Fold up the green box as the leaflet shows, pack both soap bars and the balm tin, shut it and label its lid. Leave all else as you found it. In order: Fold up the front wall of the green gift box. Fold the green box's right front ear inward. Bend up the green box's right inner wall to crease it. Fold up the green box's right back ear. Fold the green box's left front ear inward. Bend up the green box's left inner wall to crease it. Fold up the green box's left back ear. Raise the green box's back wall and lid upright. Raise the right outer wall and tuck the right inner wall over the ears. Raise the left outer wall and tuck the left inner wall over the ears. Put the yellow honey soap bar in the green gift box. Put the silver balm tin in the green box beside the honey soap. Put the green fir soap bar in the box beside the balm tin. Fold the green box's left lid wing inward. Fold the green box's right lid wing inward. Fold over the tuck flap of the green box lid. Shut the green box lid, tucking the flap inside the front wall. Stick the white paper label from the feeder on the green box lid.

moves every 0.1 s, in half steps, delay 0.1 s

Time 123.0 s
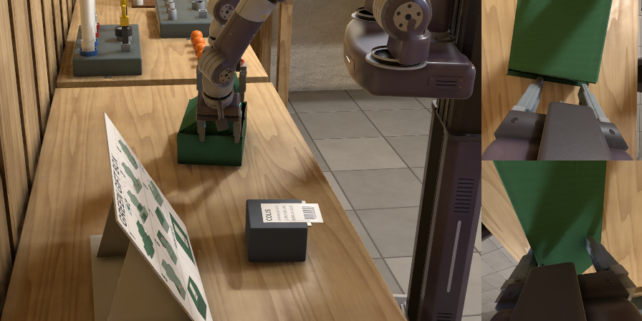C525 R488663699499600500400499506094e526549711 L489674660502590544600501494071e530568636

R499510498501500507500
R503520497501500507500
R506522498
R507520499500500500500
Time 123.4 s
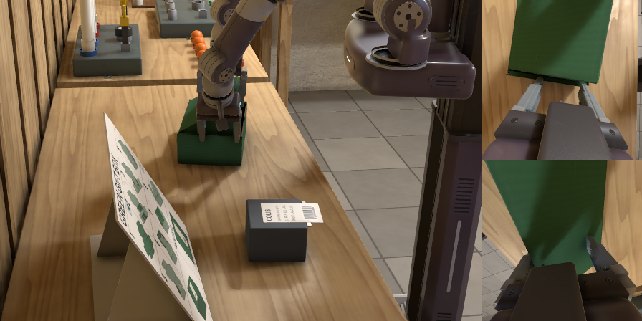C525 R488666699495600500400495506094e526550711 L489674660502590544600501494071e530568636

R507516499
hold
hold
hold
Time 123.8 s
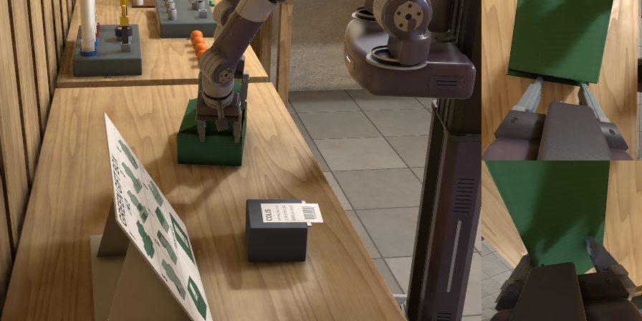C525 R489667699493600500400493506094e526550710 L489674660502590544600501494071e530568636

R511508501500500503500
R520506502500500510500
R530500502502500512500
R534498498502500509500
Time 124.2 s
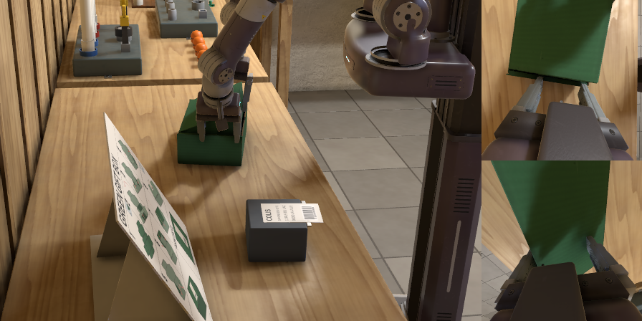C525 R490668699486599500401486506094e527549710 L489674660502590545600501494071e530568636

R536502497501500494500
R540510498500500482500 L506516498
R537522498501500479500 L505490491
R527526499499500483500 L504460479
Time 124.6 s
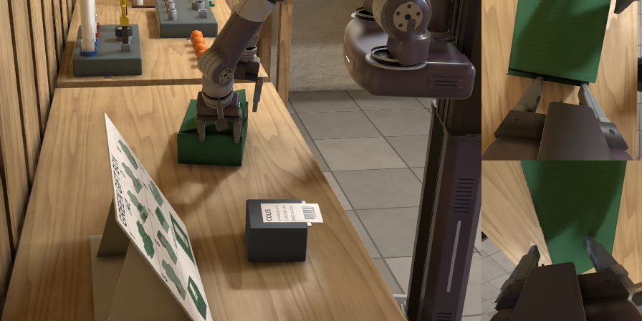C525 R498669699492600501401492507094e529548708 L489673660503590544600500493072e531567635

R520524499500498487500 L498432476
R516518500499498493500 L504428471496504501468
R510512502499500496500 L511446444481520505500
R504502502 L513468415464534509500
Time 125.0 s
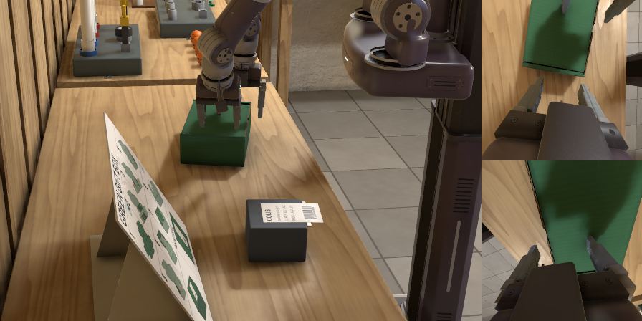C525 R500673698497600500400497506094e527551708 L489661653503591540600501491053e534559634

R504484502 L507486401459540513500
R499462506500500497466 L500496405460544514500
R489444527 L492498411463548517500
R479442550500500497460 L480498418466544522500
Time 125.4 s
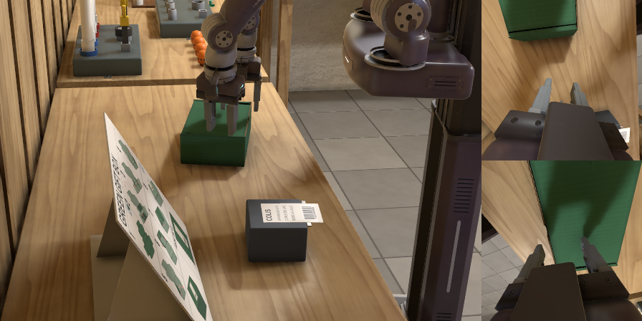C525 R500667699498600500400498506061e528548709 L490659633501599512591504460040e538552632

R477452567500500497470 L458498429474518531500
R476462579500500500467 L438500437484492544500
R477466583500500500500 L428498437489480553500
R479468576502500499500 L434498438490476554500
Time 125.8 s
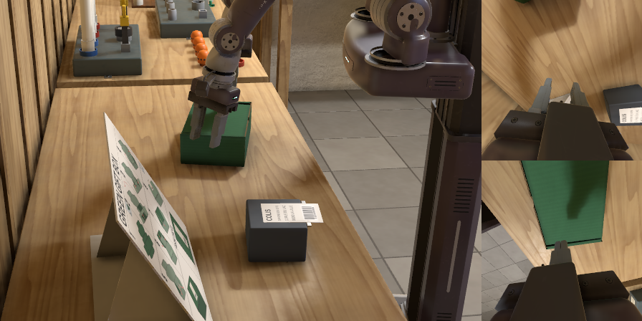C525 R494656717499600499400499506000e530539723 L477659615471596495585523453040e541553629

R489482547 L453496448493480545500
R498494517e498498507 L468496461495486532500e514524491
Re494500499 L475498466496488527500e520534496
L478498461495488525500e513530494
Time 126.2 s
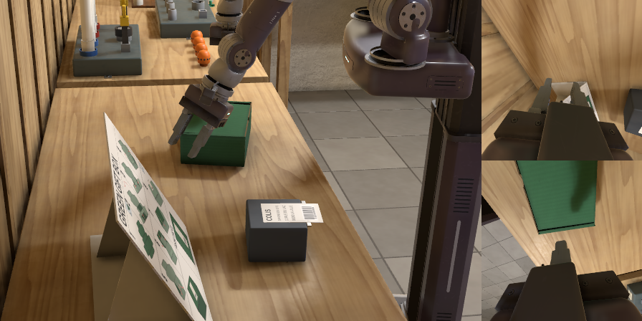C525 R492654723500600500400500506000e530538727 L469659607450586487582542461040e543557627

Re500504500 L494498451497488531500e499508480
Re500504500 L519498444505494537500e493490457
Re500502500 L547504459520500540500e500492440
Re502502499 L575514491534504539500e515510433
